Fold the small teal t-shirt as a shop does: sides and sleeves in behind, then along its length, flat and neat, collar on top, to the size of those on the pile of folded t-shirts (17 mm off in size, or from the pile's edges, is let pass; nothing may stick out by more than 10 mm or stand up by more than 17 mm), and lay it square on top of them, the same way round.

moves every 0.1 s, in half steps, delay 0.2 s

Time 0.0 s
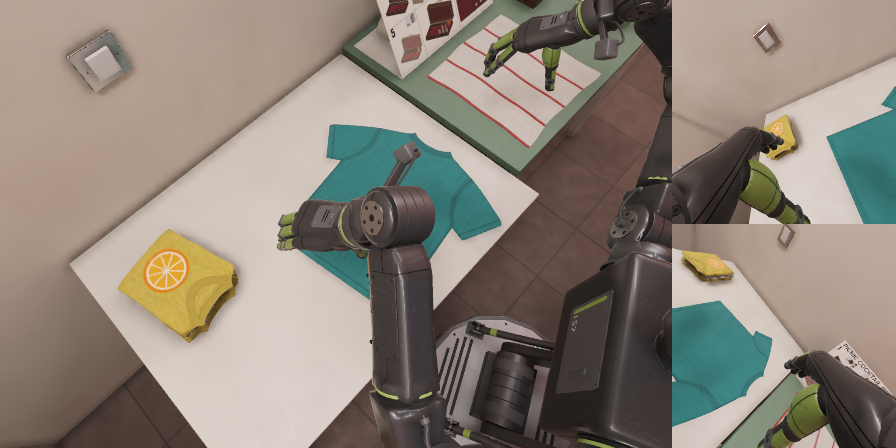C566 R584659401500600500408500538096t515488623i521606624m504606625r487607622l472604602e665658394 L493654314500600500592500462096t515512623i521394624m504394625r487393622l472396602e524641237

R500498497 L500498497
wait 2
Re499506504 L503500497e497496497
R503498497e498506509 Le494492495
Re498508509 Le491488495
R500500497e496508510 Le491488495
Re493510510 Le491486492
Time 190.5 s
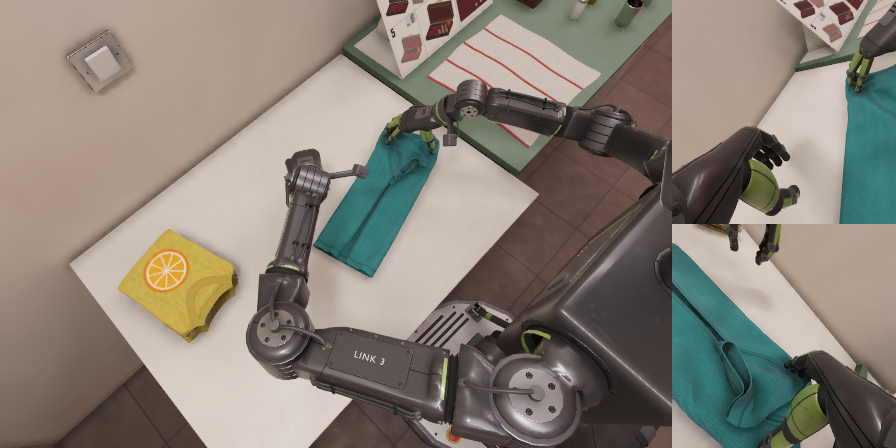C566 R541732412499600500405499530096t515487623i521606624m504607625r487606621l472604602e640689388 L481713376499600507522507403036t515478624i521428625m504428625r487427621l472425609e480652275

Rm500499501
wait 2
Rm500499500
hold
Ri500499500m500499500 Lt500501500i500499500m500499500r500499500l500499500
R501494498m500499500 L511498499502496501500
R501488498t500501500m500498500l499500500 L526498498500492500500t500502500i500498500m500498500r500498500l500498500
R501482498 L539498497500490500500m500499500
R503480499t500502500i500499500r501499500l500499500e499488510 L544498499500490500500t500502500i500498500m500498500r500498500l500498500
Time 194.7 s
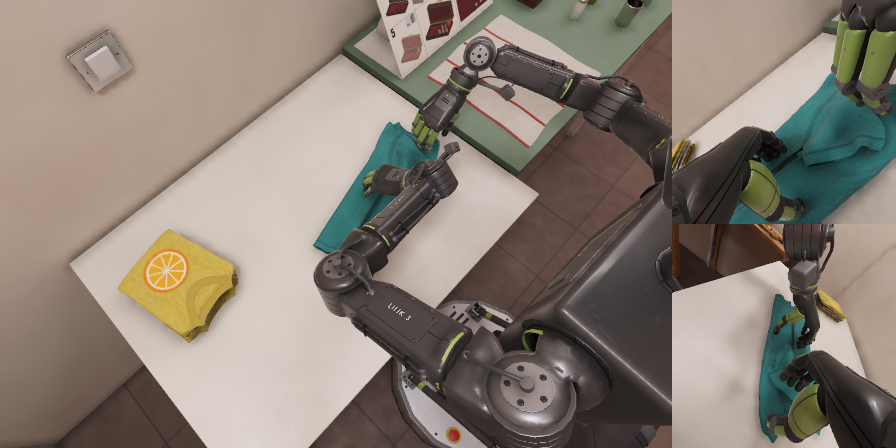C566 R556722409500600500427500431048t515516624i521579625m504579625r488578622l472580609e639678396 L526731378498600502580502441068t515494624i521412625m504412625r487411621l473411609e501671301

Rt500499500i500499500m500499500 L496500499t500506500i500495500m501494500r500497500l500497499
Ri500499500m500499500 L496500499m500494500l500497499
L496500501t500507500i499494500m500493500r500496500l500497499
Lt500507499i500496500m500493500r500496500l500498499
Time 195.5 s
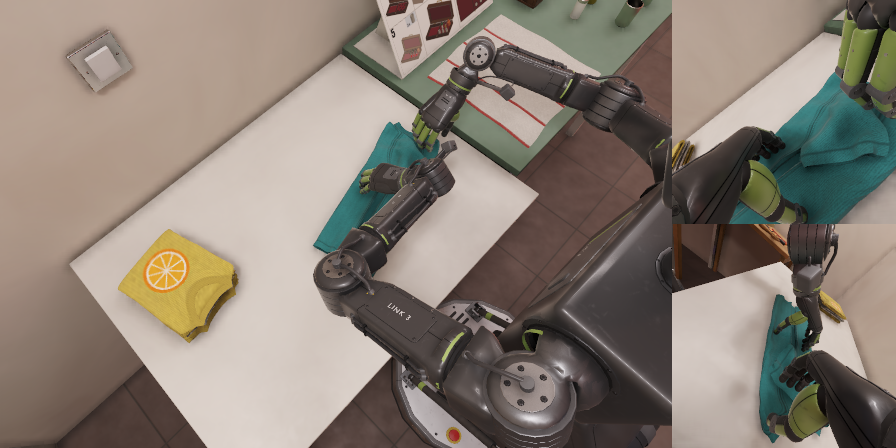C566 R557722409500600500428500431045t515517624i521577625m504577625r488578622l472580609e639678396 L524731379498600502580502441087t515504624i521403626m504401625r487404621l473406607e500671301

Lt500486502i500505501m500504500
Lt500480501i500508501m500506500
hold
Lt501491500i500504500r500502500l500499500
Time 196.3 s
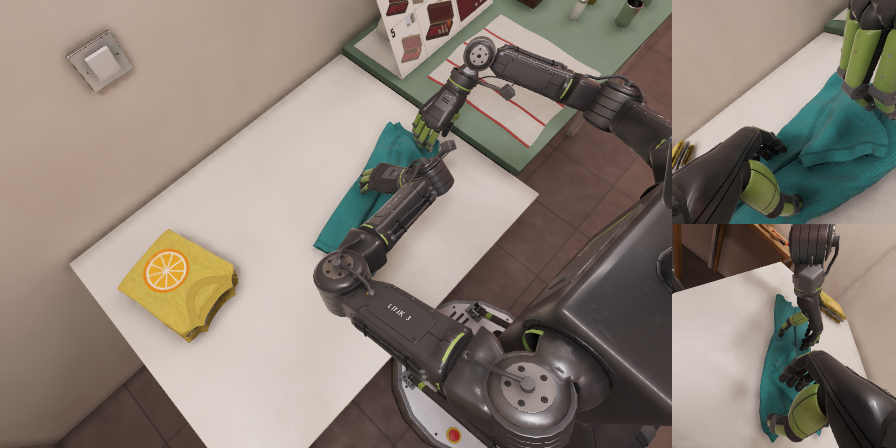C566 R557722409500600500428500431045t515517624i521577625m504577625r488578622l472580609e639678396 L524731379499600502580502440066t515490625i521411626m504407625r487409621l473408608e500671301

Lt500498500m500505500r500505500l500505500
Lr500505500
Li500502500r500504500l500503500
Lt500499500m499502500r500503500
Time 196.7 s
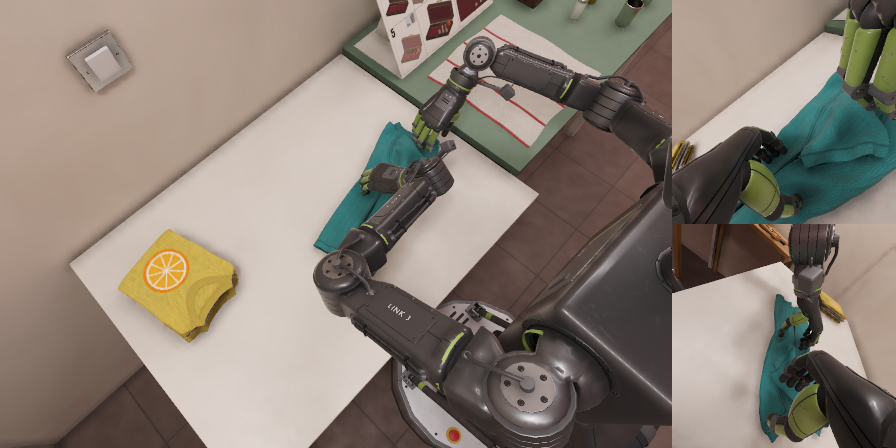C566 R557722409500600500428500431045t515517624i521577625m504577625r488578622l472580609e639678396 L524731379499600502580502440061t515489624i521415625m505412625r487417621l473416609e500671301

Ll500502500
Lm500502500
Lt500501500i500499500m500500501r500499500l500499500
Lt500507501i500493501m500495501r500491501l500492499
L501498498t500514500i500487500m500490500r500485500l499485497
Lt500515500i500487500m500489500r500484500l500488497
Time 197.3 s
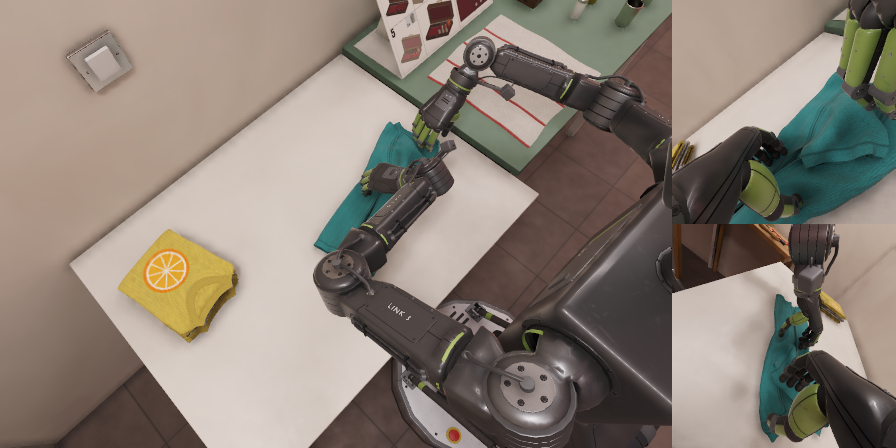C566 R557722409500600500428500431045t515517624i521577625m504577625r488578622l472580609e639678396 L524731379499600502580502440059t515489624i521417625m504414625r487420621l473418609e500671301

Lt500513499i500491499m500490499r500489499
Lt501509499m500493499l500496498
Li500499500
Lt501504499i500498500m500496499r500498500l500496499
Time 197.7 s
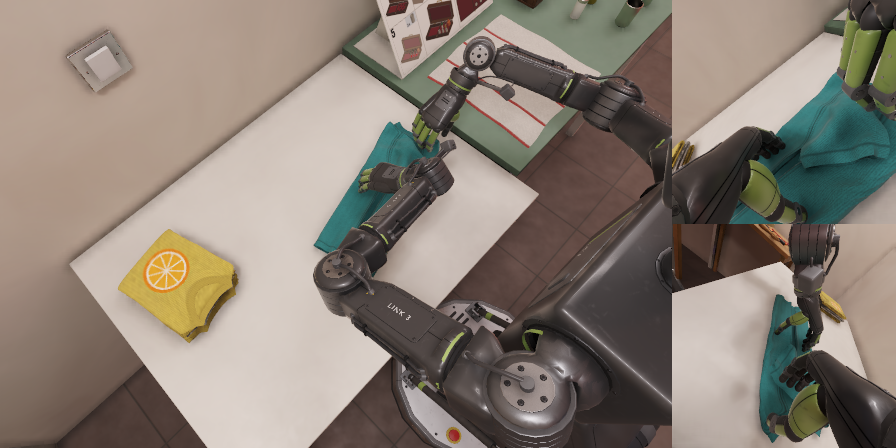C566 R557722409500600500428500431045t515517624i521577625m504577625r488578622l472580609e639678396 L524731379498600502580502441088t515505624i521402625m504402625r487402622l473404606e500671301

Lt500503499m500497500
Li500498500m500499500r500498500l500498499
Lt500504499i500498500r500497500l500498499
L501498496t500503499i500498500
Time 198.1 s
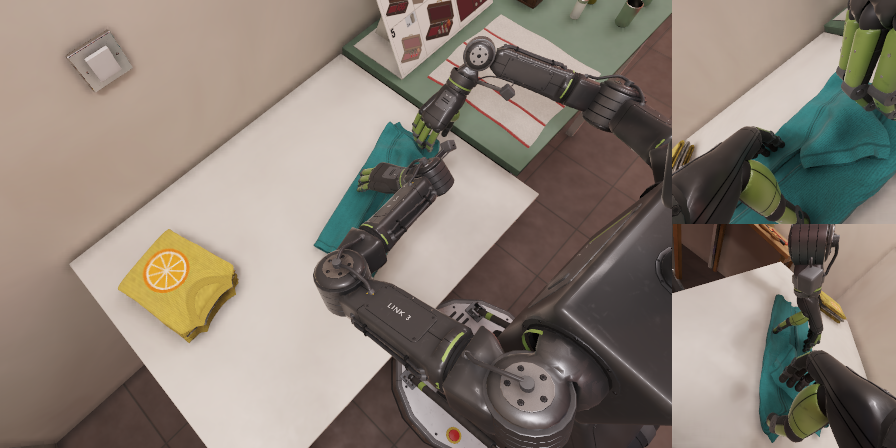C566 R557722409500600500428500431045t515517624i521577625m504577625r488578622l472580609e639678396 L524731379498600502580502440096t515509623i521400625m504397625r487400621l472401605e500671301

Lt500502499
Lt500499500i500501500m500501500r501500500
Lt500501500i500498500m500498501r500498500l500498499
Lt500499501r500498500
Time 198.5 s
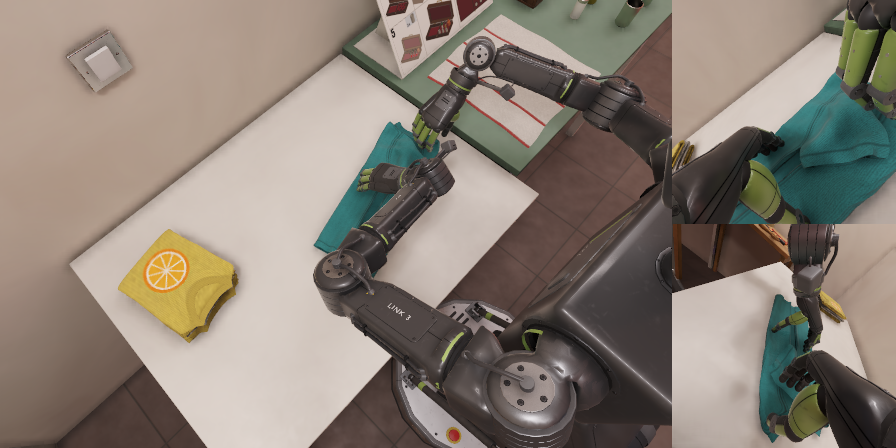C566 R557722409500600500428500431045t515517624i521577625m504577625r488578622l472580609e639678396 L524731379498600502580502440096t515512623i521398625m504397625r487397621l472398604e501671301

hold
hold
hold
Lt500498500
Lt500501500i500498500m500497500r500498500l500499499
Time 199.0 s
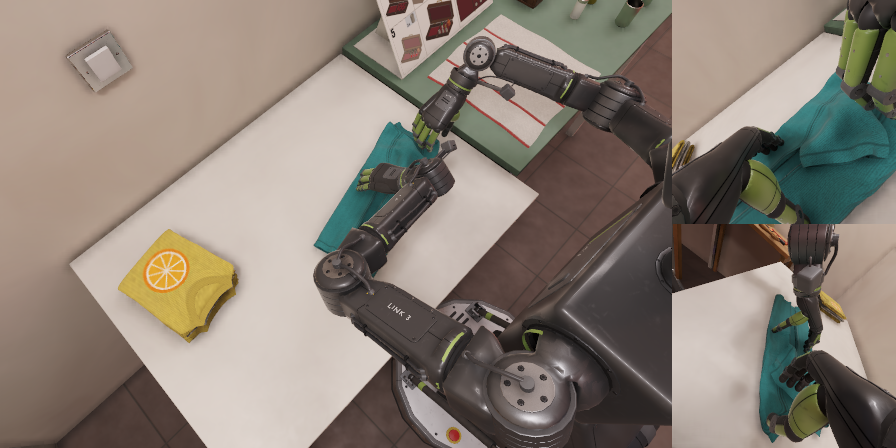C566 R557722409500600500428500431045t515517624i521577625m504577625r488578622l472580609e639678396 L524731379498600502580502440096t515511623i521396625m504396626r487395621l472397603e501671301

hold
L501500496t500502499m500497499
Lt500502499m500498499
hold
hold
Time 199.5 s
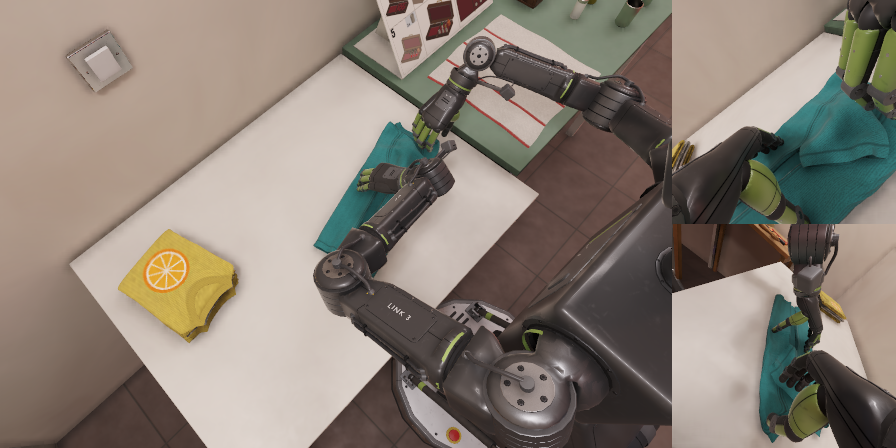C566 R557722409500600500428500431045t515517624i521577625m504577625r488578622l472580609e639678396 L524731379498600502580502441096t515511623i521396625m504393625r487393621l473399604e501671301

hold
L499498497
hold
Lt500499500
Lt500498500m500500501
Lt500497500
Lt500496501
Lm501501500
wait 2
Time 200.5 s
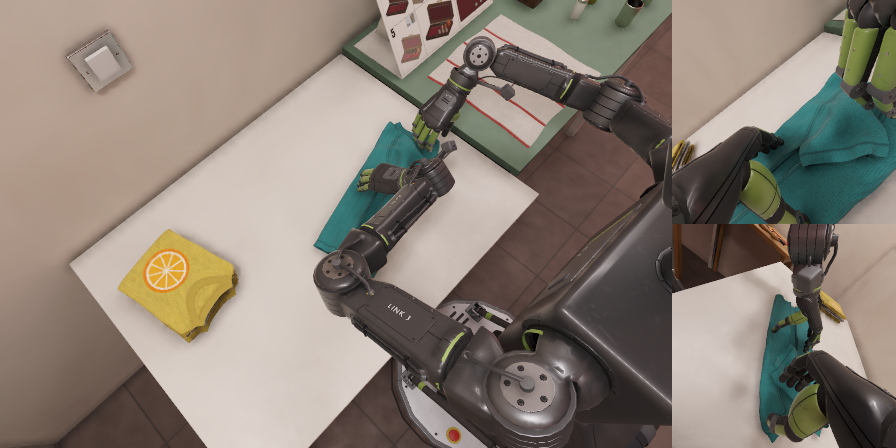C566 R557722409500600500428500431045t515517624i521577625m504577625r488578622l472580609e639678396 L524731378498600502580502440096t515510622i521396625m504393626r487393621l473399604e500671301

hold
Lt501499500
hold
Lm499500500
hold
hold
Lm500501500
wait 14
Lm500500499
hold
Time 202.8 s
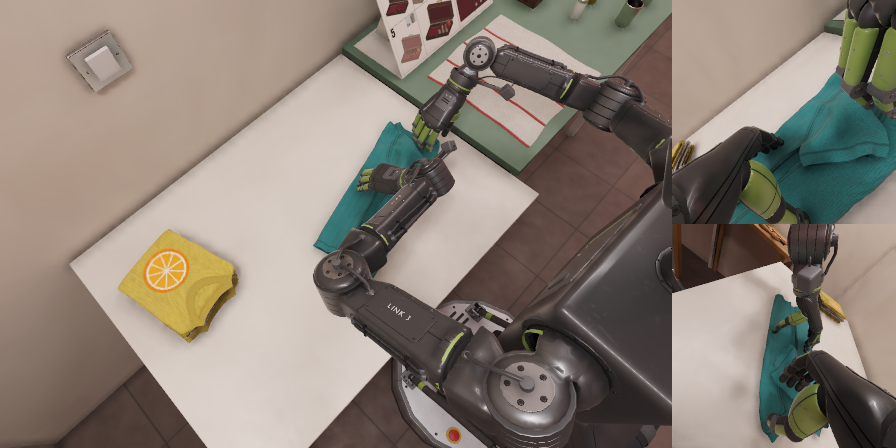C566 R557722409500600500428500431045t515517624i521577625m504577625r488578622l472580609e639678396 L524731378498600502580502440096t516508623i521396625m504394625r487393621l473398603e500671301

Lt500499500
Lm500500501
Lm500500501
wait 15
L499498496m500501500
L497500495
hold
hold
hold
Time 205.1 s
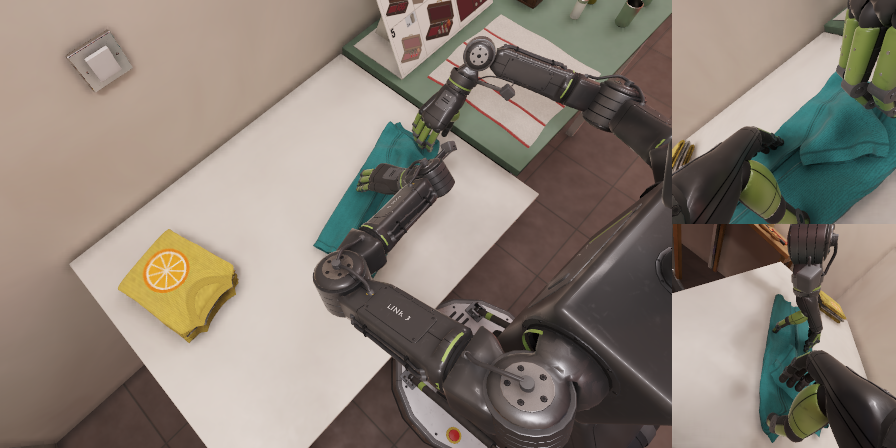C566 R557722409500600500428500431045t515517624i521577625m504577625r488578622l472580609e639678396 L524731378498600502580502440096t516508623i521396625m504394625r487393621l472397603e500671301

Lt499500500
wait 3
Lm500500501
L501498498
hold
hold
Lt500499500m499499499
hold
hold
Lt500499501
hold
hold
Lt500500499
Lt500500499m501500500
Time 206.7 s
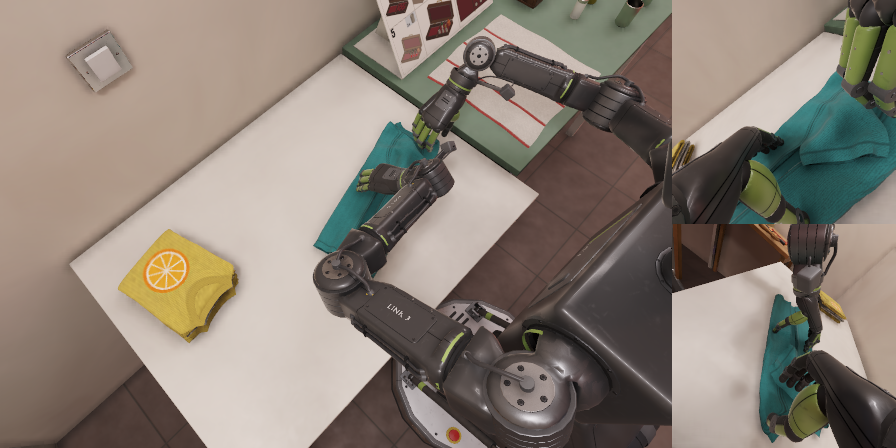C566 R557722409500600500428500431045t515517624i521577625m504577625r488578622l472580609e639678396 L524731378498600502580502440096t515508623i521396625m504393625r487393621l472397603e500671301

hold
hold
hold
hold
Lm500500501
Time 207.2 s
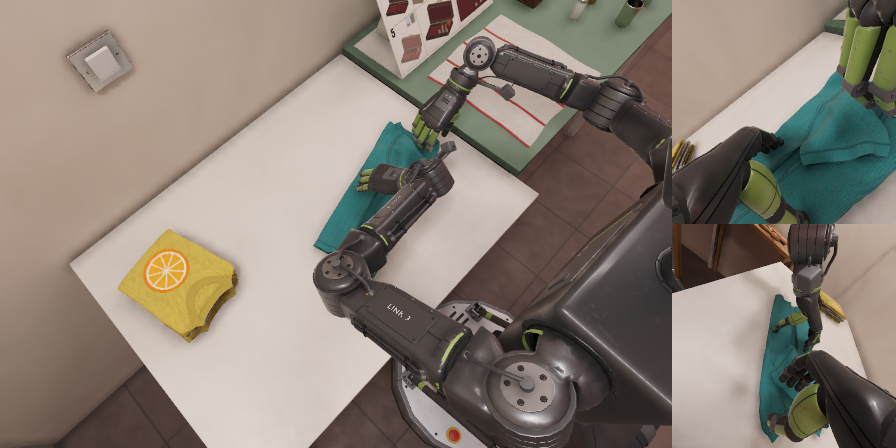C566 R557722409500600500428500431045t515517624i521577625m504577625r488578622l472580609e639678396 L524731378498600502580502441096t515508622i521396625m504393626r487393621l472397603e500671301

hold
hold
Lt501500501
hold
hold
Lt500499500m500500499
hold
Lm499500499
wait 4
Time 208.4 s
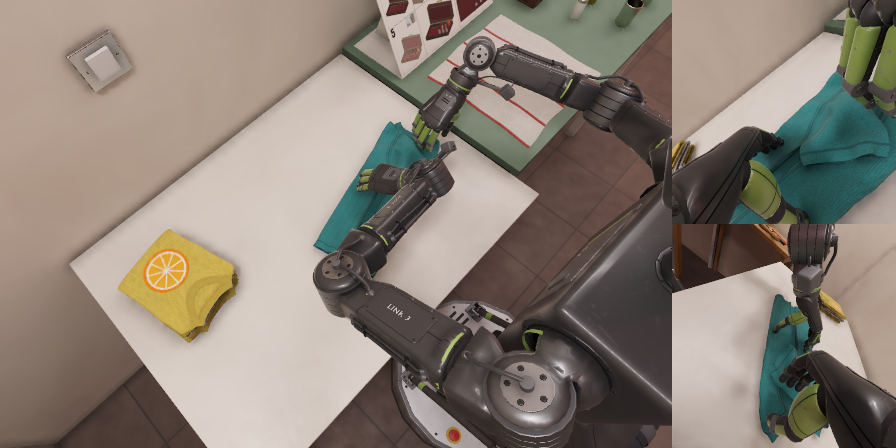C566 R557722409500600500428500431045t515517624i521577625m504577625r488578622l472580609e639678396 L524731378498600502580502441096t516508623i521396625m504394625r487393621l472397603e500671301

hold
hold
Lm500501501
hold
Lm501501501
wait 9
Lm500500499
hold
hold
Lm499500500
hold
Lt500499501i500499500m499501501r500501500l500499500
R501498498 L499494497m500501501r501500500
R502498501 L499486497t500499500m500502501r500501500
R506498502 L499482497500502500500t499500500m500501500
R506498502 L501480498500504500500t499503500
R506500502 L501478496t499504500
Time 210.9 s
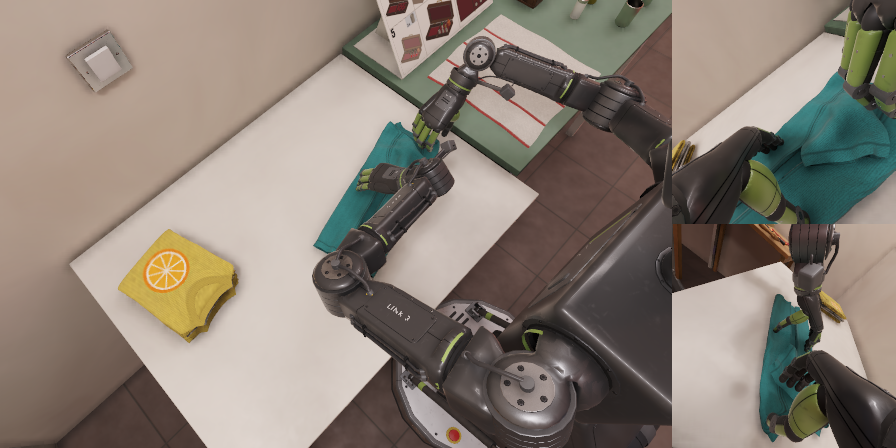C566 R557723409500600500428500431045t515517624i521577625m504577625r488578622l472580609e639678396 L524730378499600502580502440096t516507624i521395624m504395626r488394621l472396603e500671301

R508500502 L499478496500502500500i500501500
R509500505 L499480497500504500500
R507500504 L501482498500504500500t500499501i500502501m500502500r500502500l500501501
R507500504 L501486498500506500500
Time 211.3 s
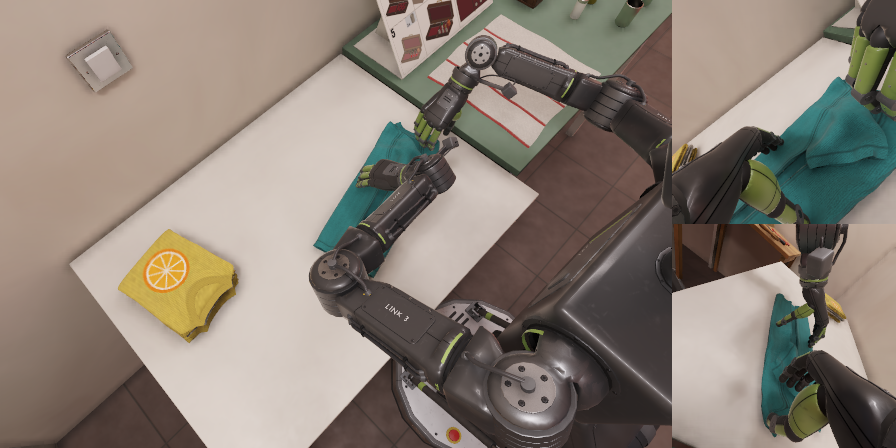C566 R558723411500600500428500431045t515517624i521577625m504577625r488578622l472580609e640678396 L524726378499600501579502439096t515511623i521395625m504395625r487395621l472396603e499669301

R508500502 L501490498500510500500t500496501i500503501m500504500r500504500l500502501
R508500502 L500492500500514500500t500496501i500505501m500501500l500503501
R508500502 L499494502500518500500t500496500i500503500m500503500r500504500l500503501
R505500504 L501494504500520500500t500497501i500501500m500501500r500503500e489484496
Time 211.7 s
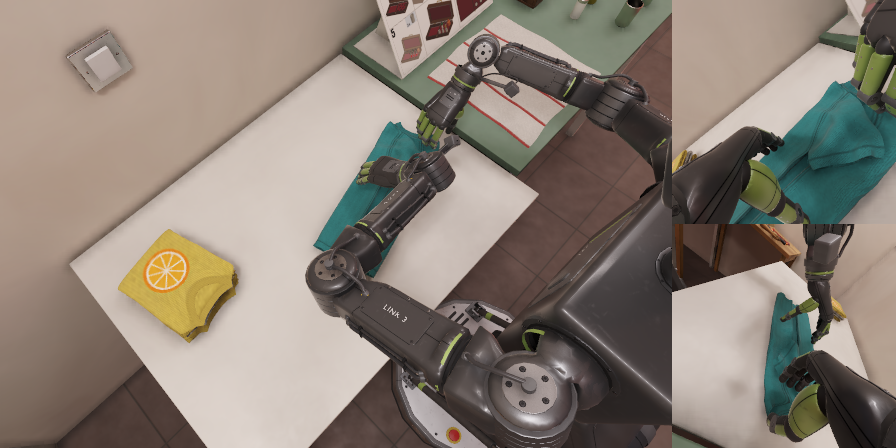C566 R560723412500600500427500431045t515517624i521577625m504577625r488578622l472580609e641678396 L524723378499600501576502435096t515509624i521397625m504397625r487397622l472398604e497667300

R505500504 L501494509498522499500t500491502i500503501m500503500r500505500l499501501
R504498501 L501494511498522499500t500496500i500504500m500505500l499500500
R504498501 L500494513501520498500t500499499r500505500l499502501
L501496517501522498500t500502498i500501499m500505500r500504500l500502501
